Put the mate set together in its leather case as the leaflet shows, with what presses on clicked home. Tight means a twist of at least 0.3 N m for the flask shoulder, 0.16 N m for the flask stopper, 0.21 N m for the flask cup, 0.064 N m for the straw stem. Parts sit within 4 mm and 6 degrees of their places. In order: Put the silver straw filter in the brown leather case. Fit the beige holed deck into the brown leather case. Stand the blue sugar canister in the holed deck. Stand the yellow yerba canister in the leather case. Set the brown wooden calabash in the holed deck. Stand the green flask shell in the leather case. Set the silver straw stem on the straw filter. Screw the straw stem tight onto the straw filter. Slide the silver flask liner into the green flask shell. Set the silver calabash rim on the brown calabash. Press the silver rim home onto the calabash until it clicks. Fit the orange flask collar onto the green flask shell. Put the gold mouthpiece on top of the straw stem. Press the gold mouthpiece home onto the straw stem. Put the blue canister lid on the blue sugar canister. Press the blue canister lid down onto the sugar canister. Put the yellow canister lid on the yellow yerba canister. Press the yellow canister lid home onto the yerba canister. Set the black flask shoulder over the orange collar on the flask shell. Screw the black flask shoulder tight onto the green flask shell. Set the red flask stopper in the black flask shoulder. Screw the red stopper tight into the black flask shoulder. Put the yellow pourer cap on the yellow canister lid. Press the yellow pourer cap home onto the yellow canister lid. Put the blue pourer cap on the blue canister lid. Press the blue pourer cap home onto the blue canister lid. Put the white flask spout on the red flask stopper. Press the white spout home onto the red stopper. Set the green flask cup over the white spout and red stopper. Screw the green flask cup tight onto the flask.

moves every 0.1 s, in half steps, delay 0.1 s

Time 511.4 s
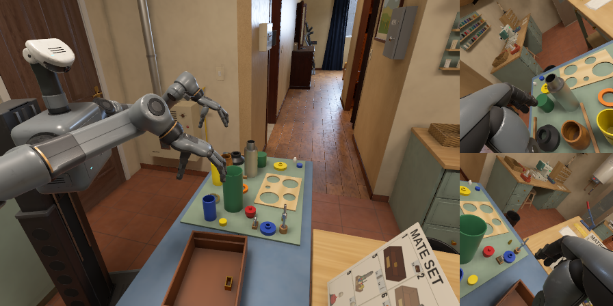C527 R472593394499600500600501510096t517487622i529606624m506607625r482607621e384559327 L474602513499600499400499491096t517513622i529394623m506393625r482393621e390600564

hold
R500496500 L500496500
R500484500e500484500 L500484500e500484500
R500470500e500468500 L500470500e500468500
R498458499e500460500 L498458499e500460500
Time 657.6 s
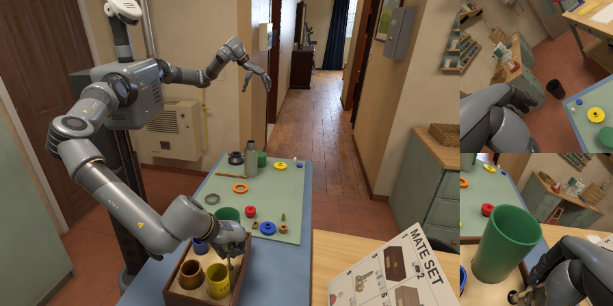C527 R491635363498600506596500527007t516531623i524555625m506555624r487540563e394552382 L526572549499600499401499512096t517513622i529394623m506393625r482393621e454569615

R503500499499570502500t503519494i499489496m500492496r500500497
R504500500499552502500r500500497
R505500498500524500500i499490496
R503500499t502509498i500495498m500496498r500500499
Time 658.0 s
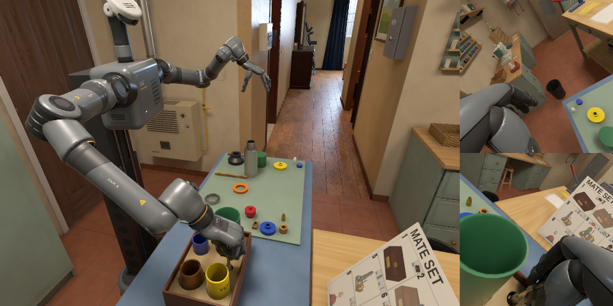C527 R491635363499600506598502482007t516531623i524554625m506554624r487540559e394544382 L526572549499600499401499512096t517513622i529394623m506393625r482393621e454569615

R502502501t500499500i500500499m500499500r500500502
Ri500501500m500501500r500500502
Rt500499500i500502500m500502500
R497502501500484500500t500499500i500502500m500502500
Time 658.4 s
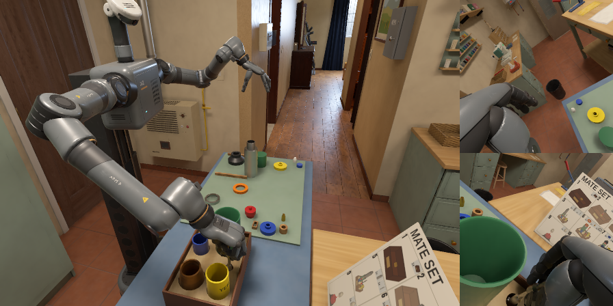C527 R492635363499600506598502481010t515529624i524555625m506555624r487540560e394544382 L525572549499600499401499512096t517513622i529394623m506393625r482393621e454569615

R493500501501456498500t500498500i500503500m500503500
R489498500501438498500t501493500i501511500m500511500r500500502
R489496500500424496500t501495500m500511500r500500504
R496498498501406494500t501498500m500507500r500500505
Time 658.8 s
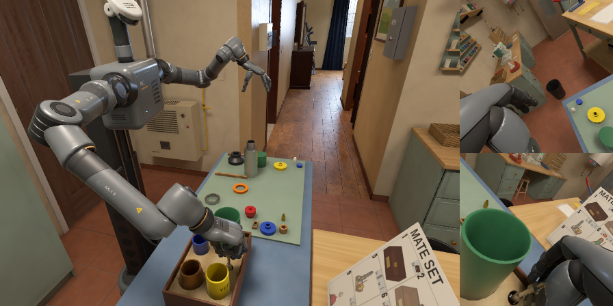C527 R490635363498600506599501517022t516524624i525563625m506563624r487540561e394552382 L526572549499600499401499512096t517513622i529394623m506393625r482393621e454569615

R502500501500410496500t501502500r500500504
R507500503501450498500i500501500
R505500502500486500500t500507500i500495500m500496500
Rm500495500r500500501
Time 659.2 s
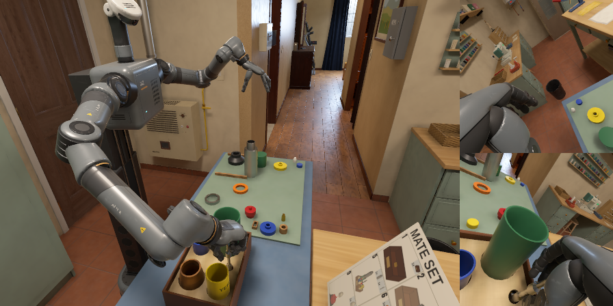C527 R491635363499600506578497562025t517525624i525567625m506567624r487540566e403561384 L526572549499600499401499512096t517513622i529394623m506393625r482393621e454569615

R497500503t500505500i499494500m500495500
Rt500504500i499494500m500495500
Rt500499500i499494500m500495500
Rt500499500i499494500m500495500
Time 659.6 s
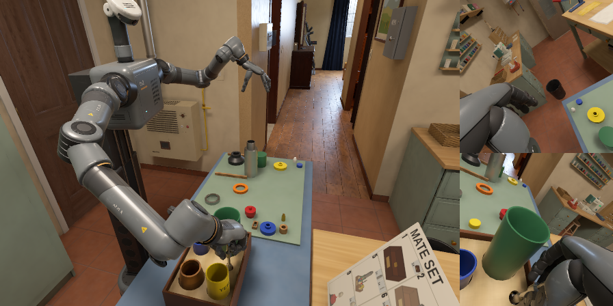C527 R490635363499600506578497562012t517531624i525559625m506561625r487540567e403561384 L525572549499600499401499512096t517513622i529394623m506393625r482393621e454569615

Ri499494500m500495500
Rm500495500
Rt500504499i500497499m500499499
Rt501512497i500495498m500497498r500501498
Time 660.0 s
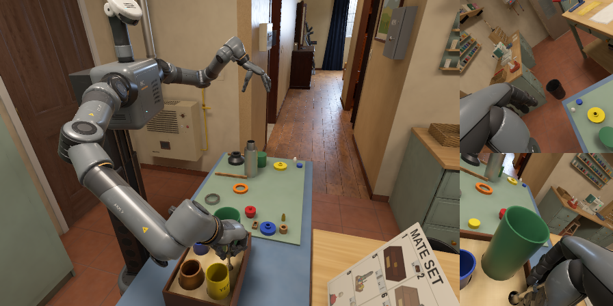C527 R491635364499600506578497562010t516528624i524554625m506556625r487540567e403561384 L526572549499600499401499512096t517513622i529394623m506393625r482393621e454569615

Rt502518495i499493497m500495497r500500497
R501500498499518502500t502520494i499491496m500492496r500500497
R501500498498560504500i499490496m500491496r500500497
R500498500498590504500r500500497
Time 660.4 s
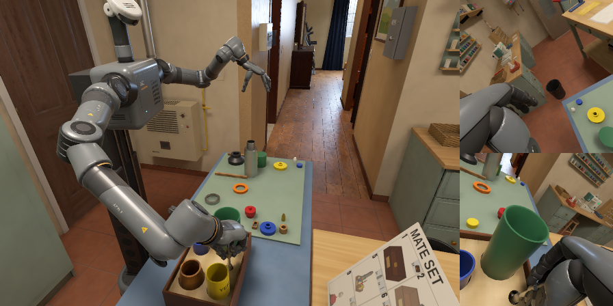C527 R491635363499600505585498552007t516532623i524554625m506556624r487540564e398557383 L526572549499600499401499512096t517513622i529394623m506393625r482393621e454569615

R499498502499586502500r500500497
R502498501499572502500r500500497
R504500500501564503500
R506498501500540500500i499490496r500501497
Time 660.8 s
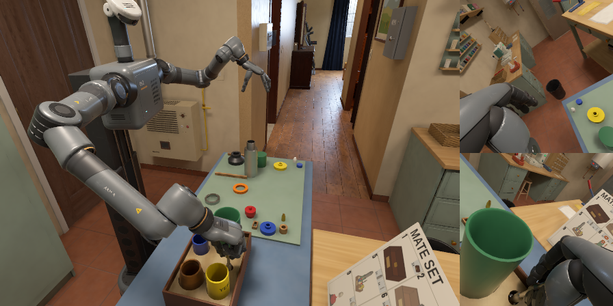C527 R491635363499600505600502493006t516532623i524554625m506556624r487540560e393545382 L525572549499600499401499512096t517513622i529394623m506393625r482393621e454569615

R504498500500514500500t502515496i499492497m500493497r500501498
R503500499t501506499i500497499m500497499r500500501
Rt500499500i500501500m500500499
Rt500499500i500501500m500501500
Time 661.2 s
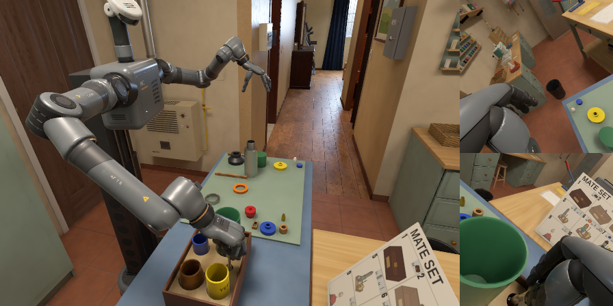C527 R492635363499600506598502481008t516531624i524554625m506557625r487541559e394544382 L526572549499600499401499512096t517513622i529394623m506393625r482393621e454569615

R499502502500498500500t500498500i500502500m500502500
R496500500501474498500t500498500i500502500m500502500
R491498500501446498500t500495500i501506500m500506500r500500501
R488498497500434496500t501494499i501512499m500510499r500499504
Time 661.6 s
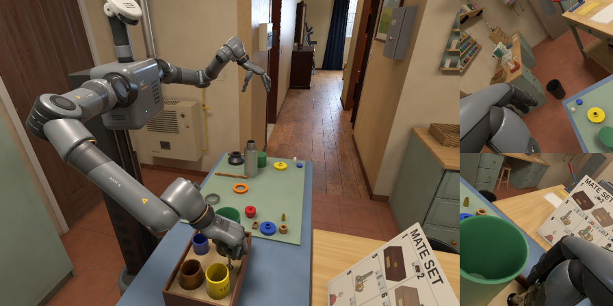C527 R491635363499600506600501495013t516529624i524557625m506560625r487541560e393548382 L526572549499600499401499512096t517513622i529394623m506393625r482393621e454569615

R493498497500420496500t501497500m500508500r500499505
R499500497500402496500t501500500m500504500r500500505
R506500501500420496500
R506500505501464498500t500503500m500499500r500500502
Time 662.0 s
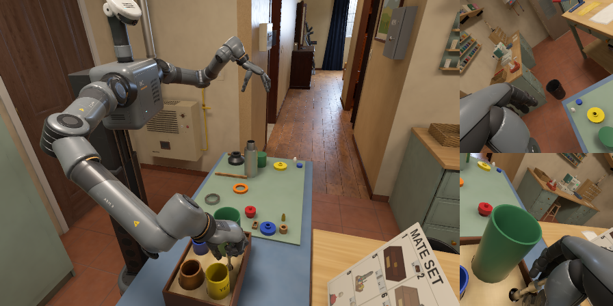C527 R490635363500600506583497556027t517525624i525568624m506568625r487540565e402561384 L525572549499600499401500512096t517513622i529394623m506393625r482393621e454569615

R503500503499492502500t500506500i500497501m500495500r500500501
hold
R497500501t500505500i500496500m500495500
Rt500504500i499494500m500495500
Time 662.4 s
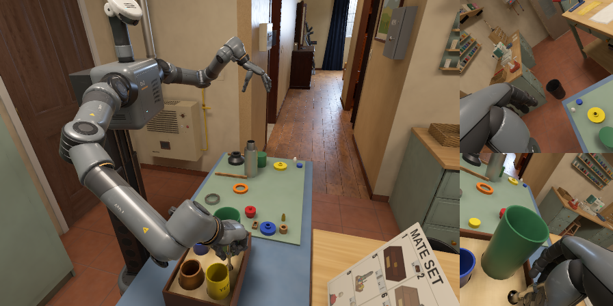C527 R490635363499600505578497563018t517530624i525566625m506564625r487540567e403561384 L526572549499600499401499512096t517513622i529394623m506393625r482393621e454569615

Rt500504500i499494500m500495500
Rt500499500i499494500m500495500
Rt500499500i499493500m500499500
Ri499494500
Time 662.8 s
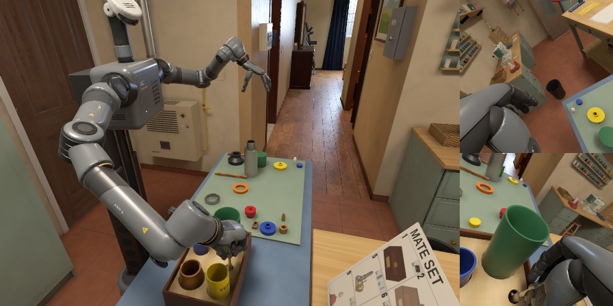C527 R491635363499600505578497562011t517531624i525558625m506559625r487540567e403561384 L526572549499600499401499512096t517513622i529394623m506393625r482393621e454569615

Rt500501499i500495499m500498499
Rt501508498i500497498m500495498r500500499
Rt501513496i500496497m500493497r500500497
R498500499500530500500t501515496i500495498m500493497
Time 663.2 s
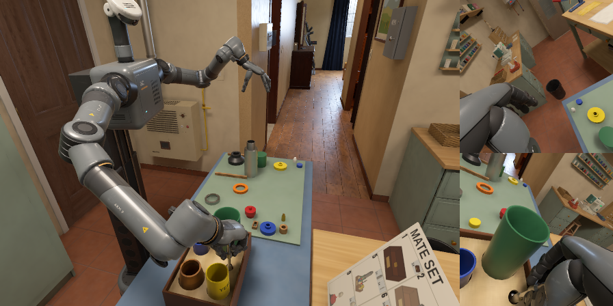C527 R491635363499600505578497562008t517532623i524555625m506558625r487540566e403561384 L526572549499600499401499512096t517513622i529394623m506393625r482393621e454569615

R497498503501578503500t501513496r500500497
R496498505500592504500t501513496r500500497
R498498504499580502500t502515495i499494497m500492496r500500497
R504498502499568502500t502517495i499493497m500491496r500500497
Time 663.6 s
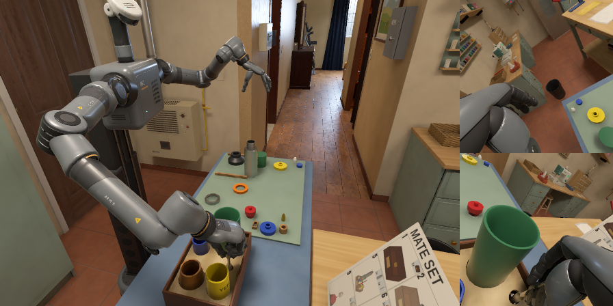C527 R490635364499600506599500515006t517533623i524554624m506558625r487540562e393549382 L525572549499600499401499512096t517513622i529394623m506393625r482393621e454569615

R506500501501558503500t502517494m500490496r500500497
R506498501502534501500
R504498500500512500500t501512496i500495498m500493497
Rt500503499i500498499m500498499r500500501
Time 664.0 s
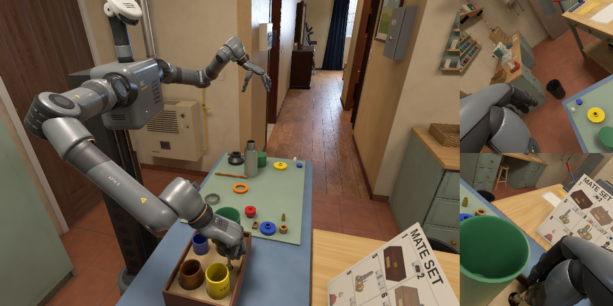C527 R491635364500600506598501481006t517534623i524554624m506558625r487540559e394543382 L526572549499600499401499512096t517513622i529394623m506393625r482393621e454569615

R500500500t500499500i500501500m500501500
Rt500499500i500501500
R497502501500492500500t500498500i500502500m500502500
R496500500500468500500t500498500i500502500m500502500
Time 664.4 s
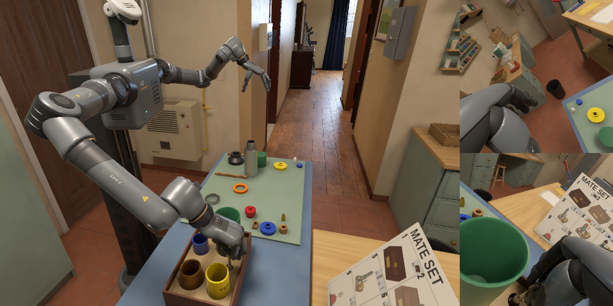C527 R491635364500600506598501481010t517532623i524556624m506560625r487540560e394544382 L526572549499600499401499512096t517513622i529394623m506393625r482393621e454569615

R493498497501444498500t500494500i501509500m500507499r500500502
R489498495500432496500t500494500i501510500m500507499r500500504
R494498495500416496500t500497500r500500505
R501500498500402496500r500500504
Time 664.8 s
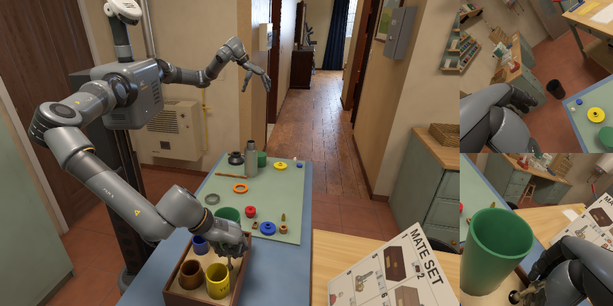C527 R489635363499600505597499525023t516526623i525565624m506567624r487540563e395554382 L525572549499600499401499512096t517513622i529394623m506393625r482393621e454569615

R507500503500428496500r500500503
R506500505501470498500t500502500m500499500
R501500503t500505500i500497500m500496500
hold
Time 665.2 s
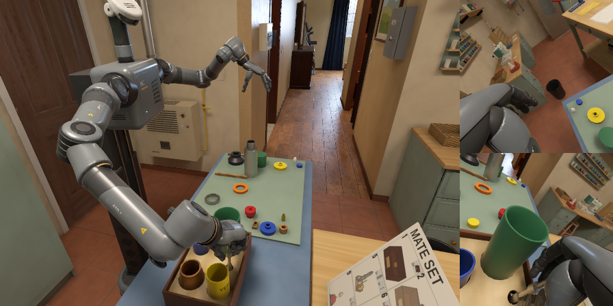C527 R491635363500600506578496563023t517527623i525567624m506567624r487540566e403561384 L526573549499600499401499512096t517513622i529394623m506393625r482393621e454569615

Rt500504500i500497500m500496500
R500502500t500503500i500497500m500496500
Rt500503500i500497500m500496500
Rt500503500i500497500m500496500
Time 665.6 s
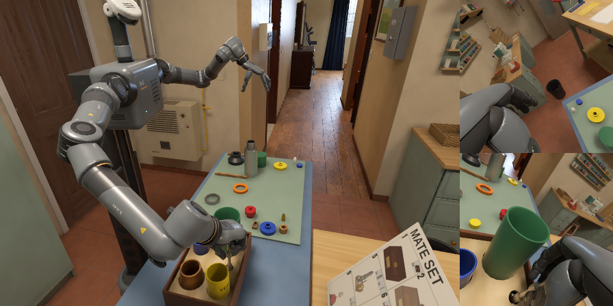C527 R490635363500600506578496562014t517532623i525562624m506562624r487540566e403561384 L525572549499600499401499512096t517513622i529394623m506393625r482393621e454569615

Rt500499500i500496500m500496500
Rt500498500m500501500
Ri500496500m500501500
Ri500496500
